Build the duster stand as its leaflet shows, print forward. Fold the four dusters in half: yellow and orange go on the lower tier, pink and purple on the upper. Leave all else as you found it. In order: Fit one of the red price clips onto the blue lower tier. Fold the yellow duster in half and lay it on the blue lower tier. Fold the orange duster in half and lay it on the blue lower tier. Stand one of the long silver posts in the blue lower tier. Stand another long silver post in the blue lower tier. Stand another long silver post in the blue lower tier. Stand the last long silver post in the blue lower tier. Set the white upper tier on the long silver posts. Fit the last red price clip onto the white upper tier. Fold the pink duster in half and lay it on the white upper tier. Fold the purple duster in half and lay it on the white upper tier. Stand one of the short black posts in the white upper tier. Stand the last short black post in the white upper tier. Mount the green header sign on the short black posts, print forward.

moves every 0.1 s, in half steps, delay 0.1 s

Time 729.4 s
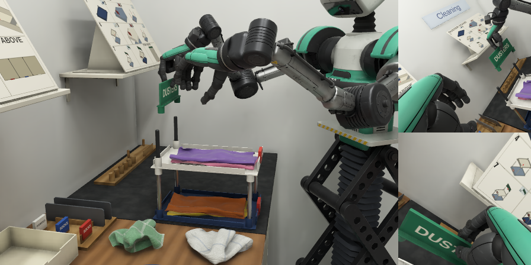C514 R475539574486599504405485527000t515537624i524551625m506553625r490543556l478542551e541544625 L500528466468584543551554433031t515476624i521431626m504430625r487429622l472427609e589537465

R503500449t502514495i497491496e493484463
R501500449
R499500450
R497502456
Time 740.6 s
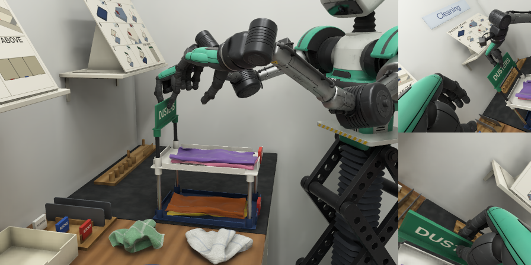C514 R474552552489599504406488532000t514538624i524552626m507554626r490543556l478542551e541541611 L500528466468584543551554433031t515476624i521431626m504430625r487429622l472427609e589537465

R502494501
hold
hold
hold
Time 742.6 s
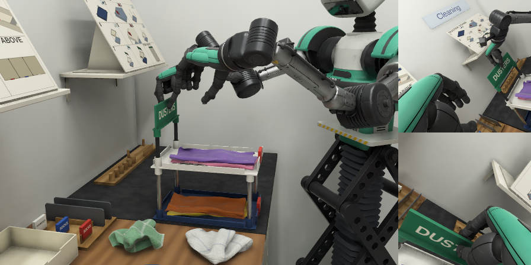C514 R474553552489599504406488532001t514538624i524554627m507555626r490543556l478542551e541542611 L500528466468584543551554433031t515476624i521431626m504430625r487429622l472427609e589537465

Rt500498499m500502499
Rt500498500i500503500m500503500
Rt501492500i500513500m500508500r500499504l501499503
Rt501486501i500514499m499513500
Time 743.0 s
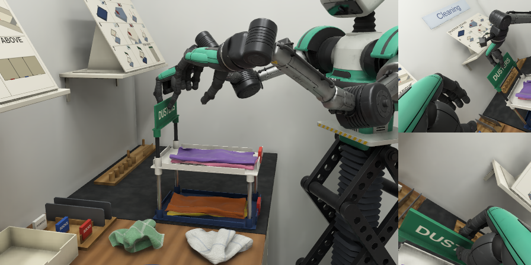C514 R474553552489599504406488532006t514536624i524556627m507558625r490543556l478542551e541542611 L500528466468584543551554433031t515476624i521431626m504430625r487429622l472427609e589537465

Rt501489501i500512499r500498507l501498506
Rt501495500i500505499m499506500l500499503
Rr500501503
Rr500500502l500500502
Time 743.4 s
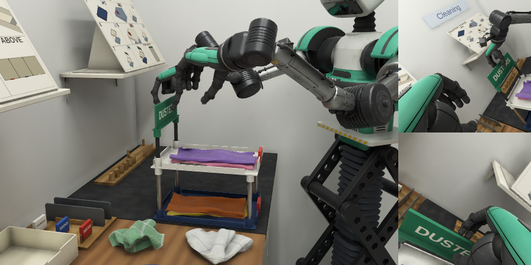C514 R474553552489599504406488532031t515524625i524570625m506570625r490541563l478539556e541542611 L500528466468584543551554433031t515476624i521431626m504430625r487429622l472427609e589537465

R501492502t500499500i500501500r500500502 Lt500501500i500499500m500499500r500499500l500499500
R499480502r500499502
R500464500t500498500i500502500m500502500l501500502 Lt500503500i500497500m500498500r500498500l500497500
R502452501t500498500e491470495 Lt500502500r500498500
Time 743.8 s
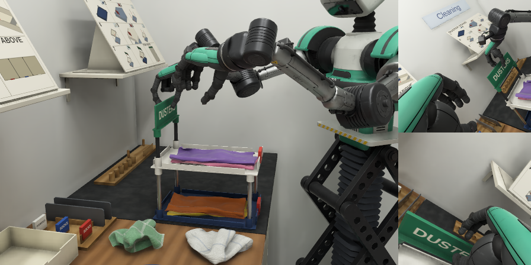C514 R474550552489599504406488532032t515524624i524571625m506570625r490541565l478539558e541541611 L500528466468584543551554433033t515477624i521430626m504429625r487429622l472427609e589537465

R501450502500498500500t500496500i500503500m500504500e489466503 Lt500504500i500496500m500496500r500496500l500496500
R502460507500494500500i500503500e491476510 Li500497500
R505474520500486500500t500495500i500504500m500504500 Lt500504500i500496500m500496500r500496500l500497500
R508482541499478502500t500494500i500505500m500505500 Lt500505500i500495500m500495500r500495500l500496500
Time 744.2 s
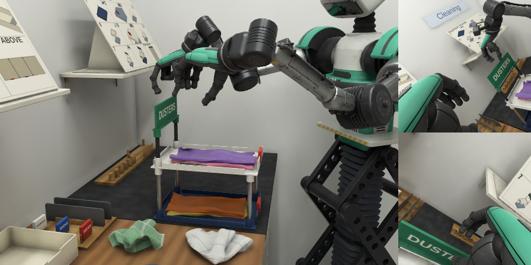C514 R475542553489599503405488529039t515520624i524574625m506574626r490541566l479539559e539535611 L500528466468584543551554433041t515481624i521425626m504425625r487425622l472423610e589537465

R512490565501472502500t500496500 Li500497500m500497500r500497500
R516494581502470501500t500493500i500507500m500507500 Lt500506500i500494500m500494500r500494500l501494500
R516496587502470501500t500497500i500503500m500503500 Lt500503500i500497500m500497500r500497500l501497500
R515498585500470500500t500492500i500507500m500507500 Lt500507500i500493500m500493500r500493500l501496500
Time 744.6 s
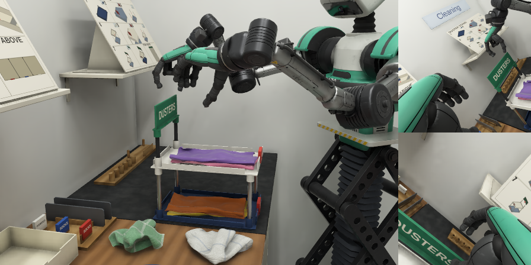C514 R477539566487599502401487510053t515513624i524581625m506581626r490541566l479539559e539539625 L500528466468584543551554433052t515487624i521420626m504419626r487419622l472416610e589537465

R514502580501470498500t500497500i500503500m500503500 Lt500503500i500497500m500497500r500497500l500498500
R514508578501470496500t500493500i500507500m500507500e533510587 Lt500508500i500493500m500493500r500493500l500496500
R514514578502470494500t500497500i500503500m500502500 Lt500503500i500497500m500497500r500497500l500496499
R514520578502470494500t500493500i500507500m500507500 Lt500508500i500493500m500493500r500493500l500494498
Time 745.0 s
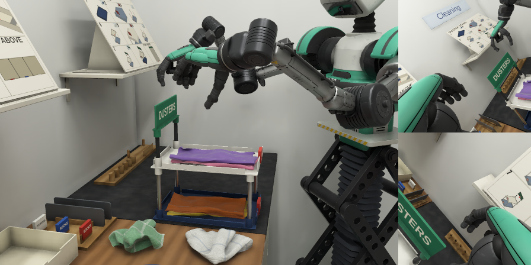C514 R479540583488599499401488488065t515507624i524587625m506587626r490541566l479539559e545543644 L500528466468584543551554433065t514493625i521413626m504413626r487413622l473412609e589537465

R515524576502470494500t500497500i500503500m500503500 Lt501504500i500496500m500496500r500496500
R514526572502470494500t500492500i500507500m500508500 Lt501508500i500492500m500492500r500492500l500493497
R512528565500470494500t500496500i500503500m500503500 Lt500504500i500496500m500496500r500496500l499493497
R509534558501468496500t500492500i500508500m500508500 Lt500508500i500492500m500492500r500492500l500493497
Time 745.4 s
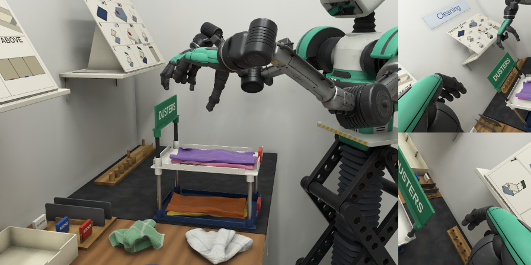C514 R482545598491600498406491467078t515500624i524593626m506594626r490541566l479539559e554545660 L500528466468584543551554433080t515501625i521406626m504406626r487405622l474409609e589537465

R507540552501468496500t500497500i500504500m500504500 Lt500504500i500496500m500496500r500496500l499493497
R505542545501470496500t501493499i500508499m500508499 Lt500507499i500494499m500493500r500493500l499493497
R505542536501474496500t501496500i500504500m500504500 Li500496499m500495500r500495500l498491496
R503538528501478496500t500493499i500506499m500507500 Lt500505499i500495499m500495500r500495500l499491496
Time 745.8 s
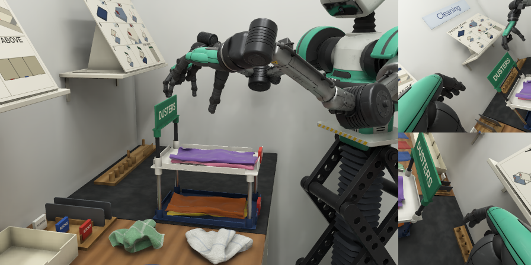C514 R484553609494600497415493447093t515493624i524601625m507601625r490541566l479539559e563545670 L500528466468584543551554433094t515508624i521399625m504399626r487398622l473404606e589537465

R503532519501482498500t500498500i500501500m500503500 Lt500503499i500497499m500496499r500496500
R500522515502488499500t500497499i500502499m500503499
R502514509502492501500m500502500
R501506504 Ll499498499
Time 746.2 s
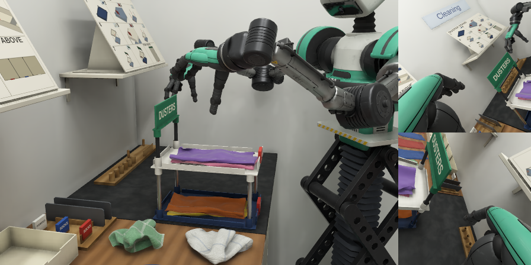C514 R484559613496600497422495438096t515488623i524603625m507605625r490541566l479539559e567545673 L500528466468584543551554433096t515512623i521396625m504394625r487393622l473398603e589537465

hold
R500500500
hold
hold
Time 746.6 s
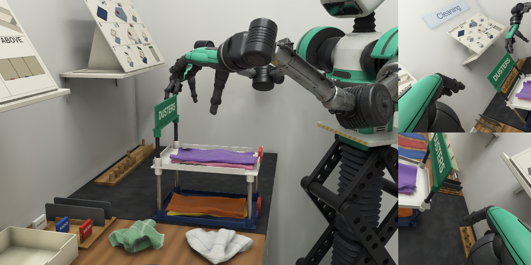C514 R484560613495600497423495437096t515487623i524602626m507607626r490541566l479539559e568545674 L500528466468584543551554433096t515512623i521397625m504394625r487393622l472396602e589537465

hold
hold
hold
hold
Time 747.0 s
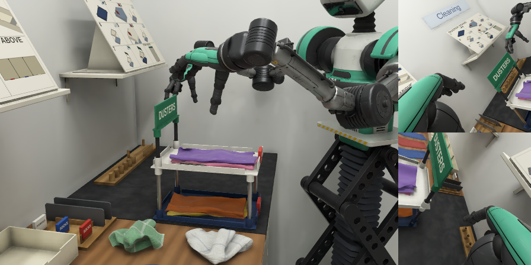C514 R484560613496600497423495437096t515487623i524602626m507607626r490541566l479539559e568546674 L500528466468584543551554433096t515512623i521397625m504394625r487393622l472396602e589537465

hold
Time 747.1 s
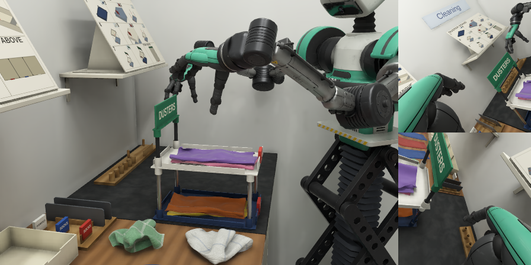C514 R484560613496600497423495437096t515487623i524602626m507607626r490541566l479539559e568546674 L500528466468584543551554433096t515512623i521397625m504394625r487393622l472396602e589537465

hold
hold
hold
hold
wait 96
done
